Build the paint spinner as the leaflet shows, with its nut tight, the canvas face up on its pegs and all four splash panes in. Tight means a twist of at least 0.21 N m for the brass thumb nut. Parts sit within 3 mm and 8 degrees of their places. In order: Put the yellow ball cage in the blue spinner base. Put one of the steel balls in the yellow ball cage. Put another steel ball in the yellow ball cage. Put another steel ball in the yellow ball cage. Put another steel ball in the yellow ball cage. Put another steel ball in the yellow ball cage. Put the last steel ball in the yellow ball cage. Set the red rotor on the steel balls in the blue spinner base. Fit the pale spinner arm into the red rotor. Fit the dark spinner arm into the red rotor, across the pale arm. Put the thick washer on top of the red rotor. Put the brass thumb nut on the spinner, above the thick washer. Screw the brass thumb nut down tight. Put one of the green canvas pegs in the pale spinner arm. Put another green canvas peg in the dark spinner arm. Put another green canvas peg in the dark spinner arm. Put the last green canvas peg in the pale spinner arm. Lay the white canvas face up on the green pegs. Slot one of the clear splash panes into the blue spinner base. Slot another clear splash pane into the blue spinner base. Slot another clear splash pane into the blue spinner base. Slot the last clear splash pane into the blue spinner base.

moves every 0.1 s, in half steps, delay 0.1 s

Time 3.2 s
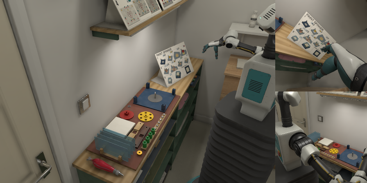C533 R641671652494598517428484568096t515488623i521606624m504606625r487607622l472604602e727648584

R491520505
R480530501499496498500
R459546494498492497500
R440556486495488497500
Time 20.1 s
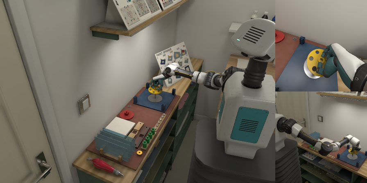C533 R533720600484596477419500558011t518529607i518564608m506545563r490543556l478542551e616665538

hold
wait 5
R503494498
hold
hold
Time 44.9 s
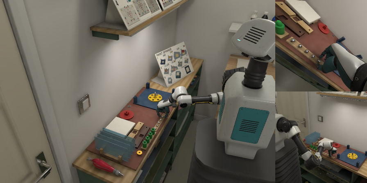C533 R542735541500600500405500532014t515527625i515567626m506544574r490540566l479539559e644680518

hold
hold
R499498498t500506500i501493500
hold
Rt500506500i501492500
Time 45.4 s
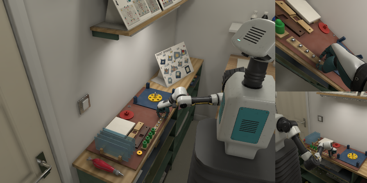C533 R542736541500600500405500532012t515528625i515566626m506544574r490540566l479539559e644681517

Rt500506499i501492499
Rt500502499i500496499
Rt500506498i501493497m500500498r500500498l500500499
Rm500500497r500500497l500500497
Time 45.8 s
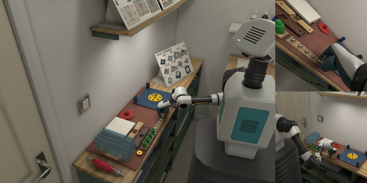C533 R542735541500600500405500532005t515532625i516560626m506544574r490540566l479539559e644681517

Rm500500497r500500497
Ri501494499m500500497r500500497l501500497
hold
Rm500500497r500501498l500501498
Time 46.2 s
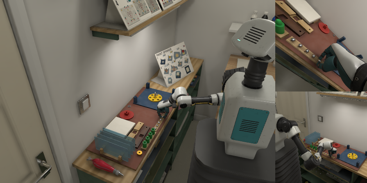C533 R542736541500600500405500532004t515532624i516559626m506544571r490540563l479539556e644681517

R499494498
R499484498
R496470501
R494460505
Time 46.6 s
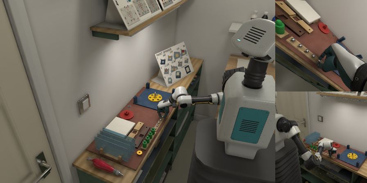C533 R543734541500600500405500532004t515532625i516559626m507544568r490541561l478540554e644680518

R488458517
R480462536
R469470555
R461478569
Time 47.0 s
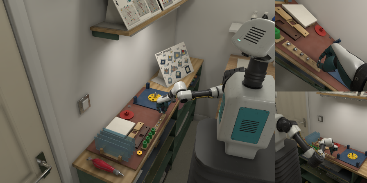C533 R540727545500600500405500532004t515532625i516559626m507544568r490541561l478540554e643672527

R458482582t502506498m500500499r500501499
R455484589
R458484595
R463482598
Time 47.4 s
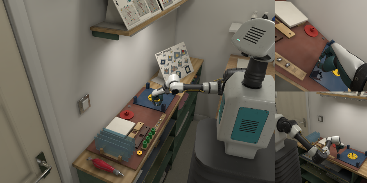C533 R532723562500600500405500532004t516532624i516559626m507544567r490541560l478540554e632673530

R473482595
R483480595
R494480589501498502500
R502482583
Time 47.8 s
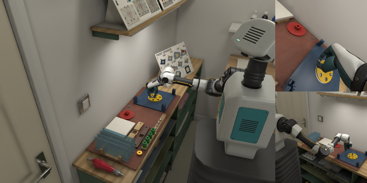C533 R526720583500600499405500532004t516532624i516559626m507544567r490542560l478540554e616673532

R507488576503500500500
R509494569
R508508555
R507524541
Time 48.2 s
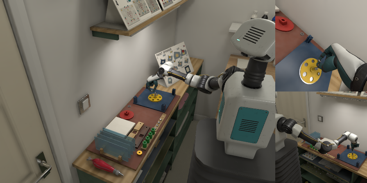C533 R526718600500600500405500531004t516532624i516559626m507544567r490542560l478540554e604669535

R504536525
R503538510
R503534500
R503528498
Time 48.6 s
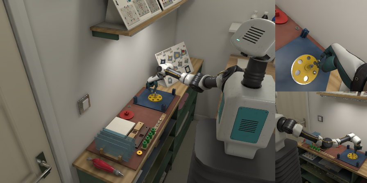C533 R527726607500600500405500531004t516532624i516559626m507544567r490542560l478540554e593666534

R502520496
R501514494
R503508495
hold
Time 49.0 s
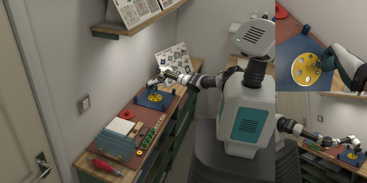C533 R527732607500600500405500531004t516532624i516559626m507544567r490542560l478540554e589665533

hold
hold
hold
Rt500506499
hold
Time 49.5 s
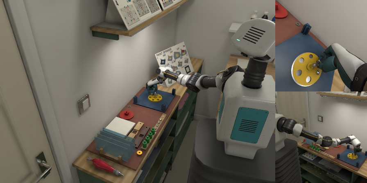C533 R527732607500600500405500531004t516532624i516559626m507544567r490542560l478540554e588665533

hold
hold
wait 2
Rt500503499i500497499
Rt500499500i500499500
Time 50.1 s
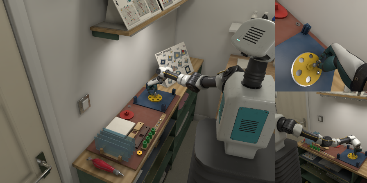C533 R527732607500600500405500531005t516532625i516559626m507544567r490542560l478540554e588665533

Rt500498500i500502500
Rt500496500i500505500
Rt500494500i499510500m500500502r500500502l500500501
Ri499510500l500500502
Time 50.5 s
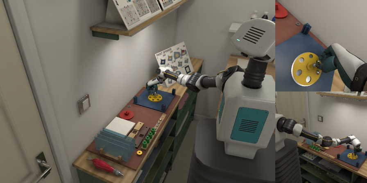C533 R527732607500600500405500531009t515529625i516561626m507544567r490542560l478540554e588665533

Rt499494500i499504500m500500502l500500503
R502496493i499499500m500500502r500500502l500500502
R502488493t500496500m500500502l500500502
R502474496t500497500i500499499m500500502r500500502
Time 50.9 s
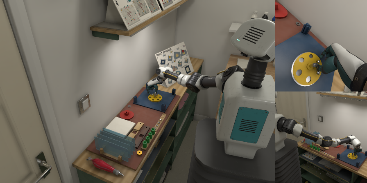C533 R527732607500600500405500531017t515524624i515568626m507544570r490541563l478540557e588665533

R502454496t500502500m500500502
R504436492t500504500m500500502r500500502
R507434479500502500500m499500502r500499501l501499501
R509446463500506500500r500499501
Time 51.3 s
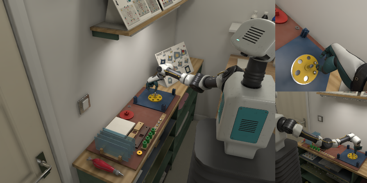C533 R527723606500600501405500531015t515525624i515567625m507544573r490541565l478540558e594666534

R511460446498508501500t500501500m500500501
R513474426498510501500m500500501
R515492409500514500500
R516508398500516500500
